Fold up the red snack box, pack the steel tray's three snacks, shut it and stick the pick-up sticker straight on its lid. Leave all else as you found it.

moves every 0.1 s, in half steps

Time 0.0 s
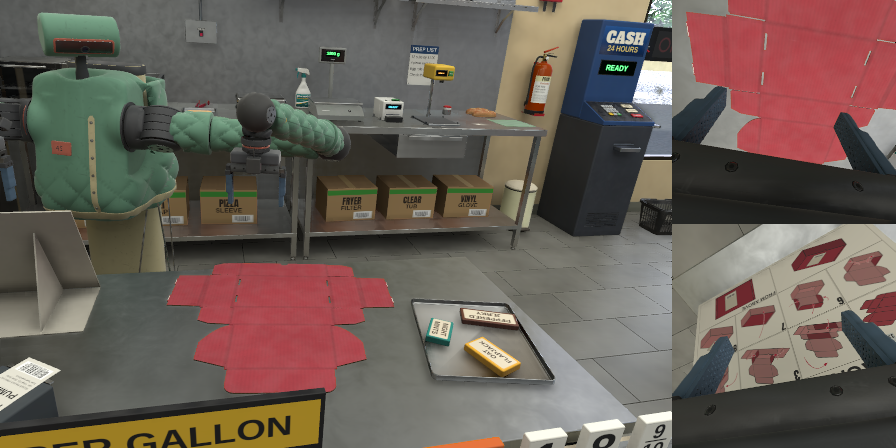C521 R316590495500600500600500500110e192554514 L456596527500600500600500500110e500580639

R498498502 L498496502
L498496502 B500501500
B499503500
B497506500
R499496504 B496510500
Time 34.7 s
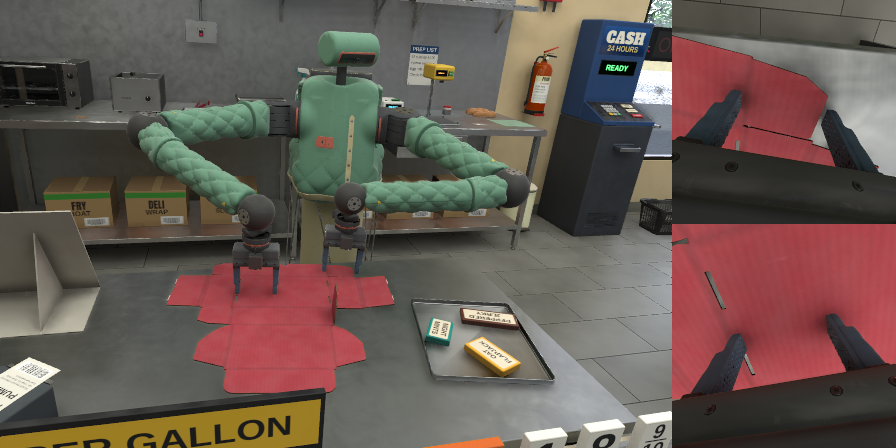C521 R457654522500600500600500508082e366572605 L512654557495600499599505509082e634596597

L488506500
L484506501
L480504500
hold
hold
L488494500
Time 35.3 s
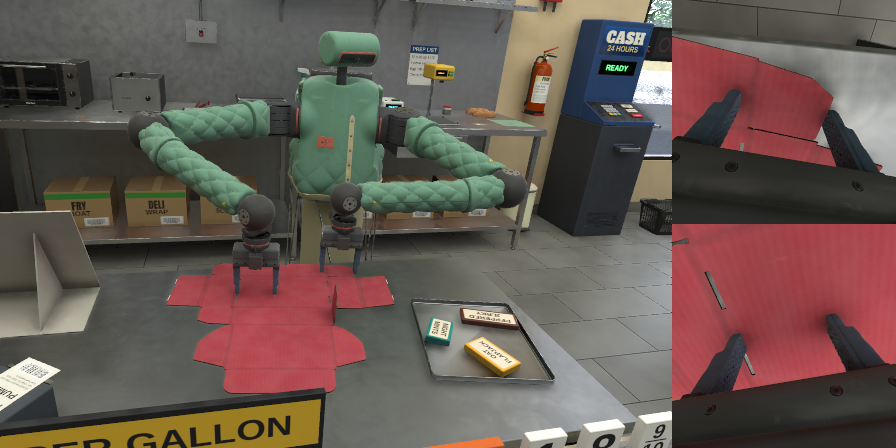C521 R457654522500600500600500508082e366572605 L510655557497600500600503509084e631596596

L485484501
L484468501
R501528504 L480458498
L468448498e478478486
L454442497
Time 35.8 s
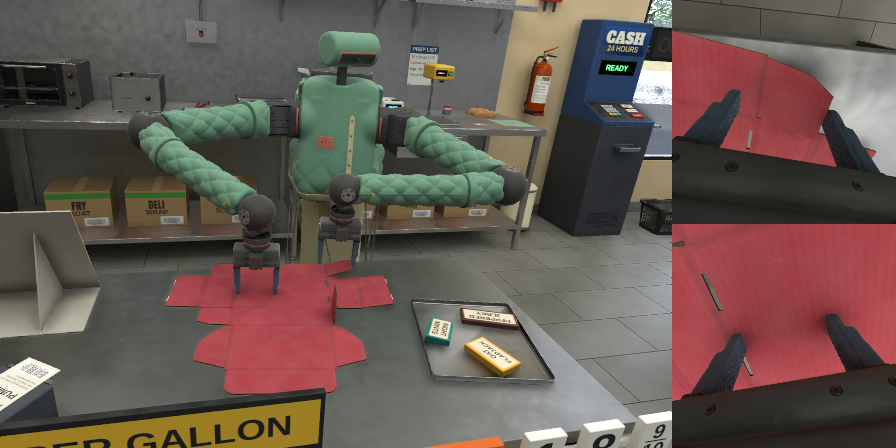C521 R458654521500600500600500509082e366572605 L508647557496600500599504510084e630592594

L436448496
L423464495
L418486494
L416506494498502510500
L423528495497502518500e460534488
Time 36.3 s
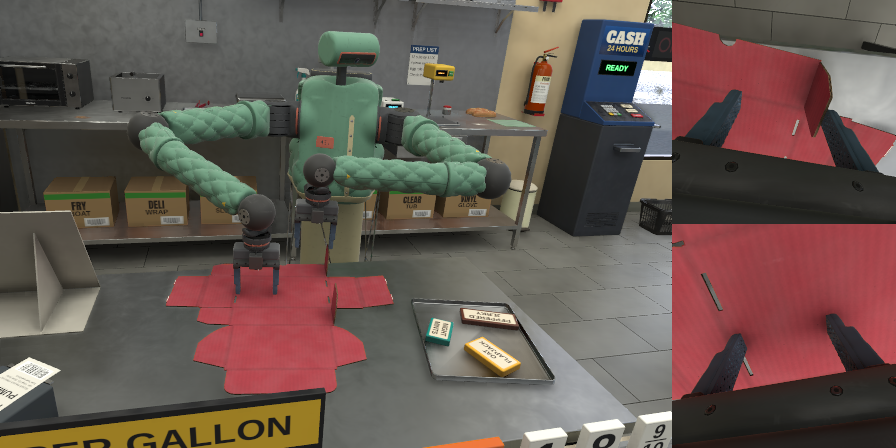C521 R458654521500600499600500509082e367572605 L490636555497600499599503510082e613587586

L436546496497502528500e484556501
L454562497497502534500e512576513
L472568499497500536500e532586523
L482540500496500530500e527562520
L489528502498500520500
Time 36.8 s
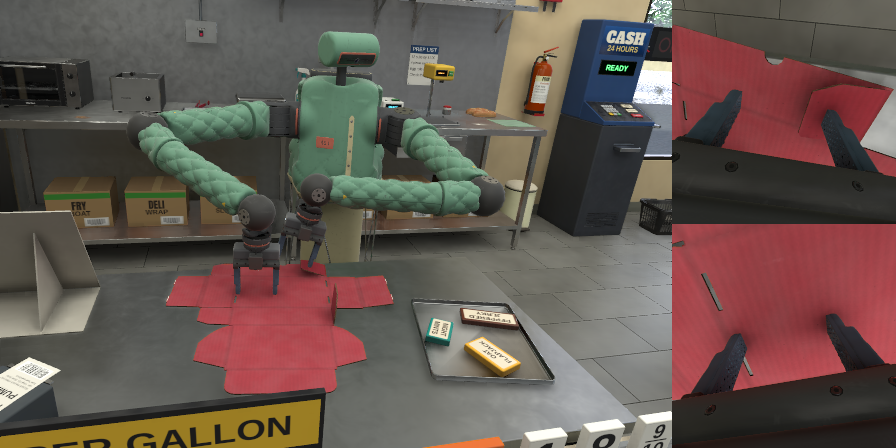C521 R458654521500600500600500509082e366572605 L478648554473596497596527509082e614601588

L493516503
L498506502
L502492498500500498500
L510472492502500492500
L523452476501500484500
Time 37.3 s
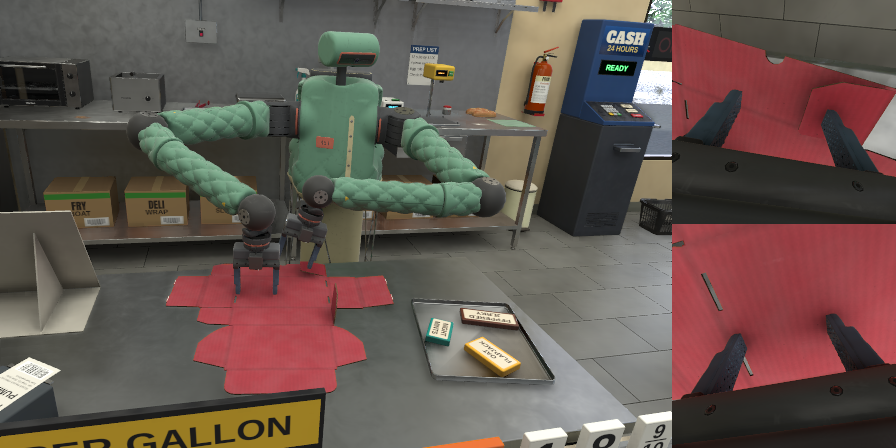C521 R458654521500600500600500509082e366572605 L479647553473596497596527509082e614600588

R499524506 L535446458501500476500
R499508506 L541466435501500472500
R497488504 L545486417503500474500e465456483
R487462491501500496500e502490498 L539502416502500480500
R476434477499500494500 L530504418499500485500
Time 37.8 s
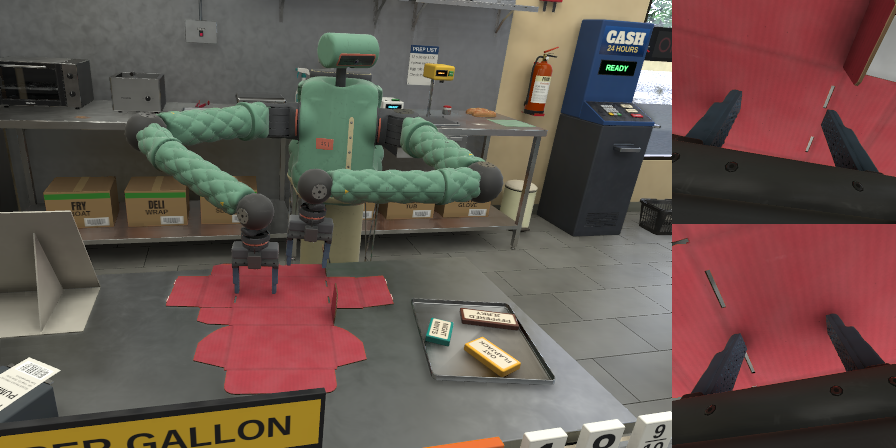C521 R456652520501600501600499509082e365571606 L489641535495600500599505509082e608587584

R460424455500500492500 L522504439500500492500
R445440436502500492500 L514506460499500496500
R438464423e524504482 L508504481498500498500
R437482418e533506476 L504502493
R450492433
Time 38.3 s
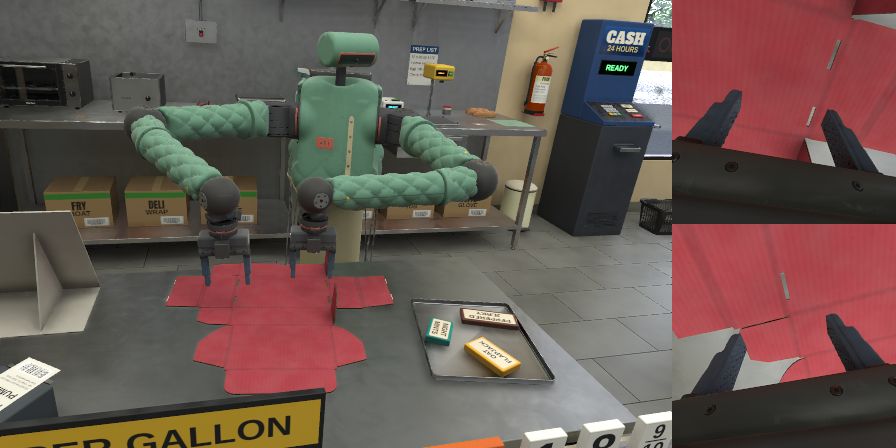C521 R443639505506600501599494508082e366567606 L492642525500600500600500509082e605586583

R464494454 L502496502
R482496478
hold
hold
hold
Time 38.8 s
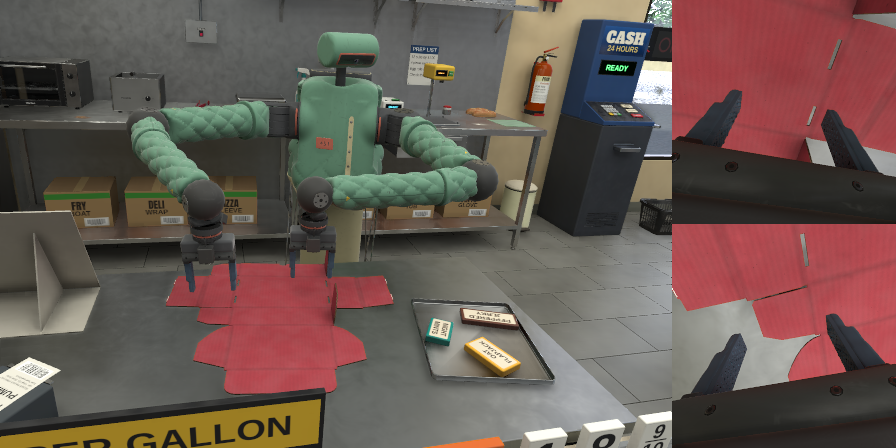C521 R436639496506600501599494508082e368568604 L492642525500600500600500509082e605586583

hold
hold
hold
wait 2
R502518500 L502518502
R502542500 L500538502
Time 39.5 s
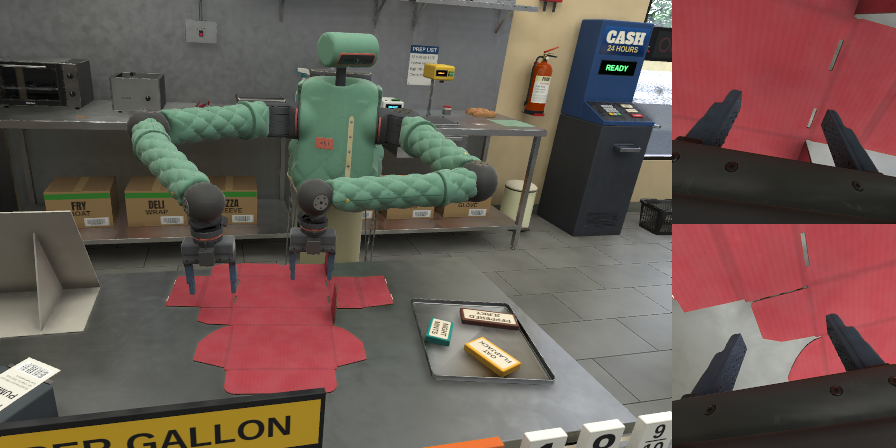C521 R437642496506600501599494508082e368569604 L492645525500600500600500509082e605587583

R502560498500498500500 L500548500
R501560496e524536482 L500544500500498500500
R502550500 L502536502
R504528503 L501528504
R507512504 L503526505
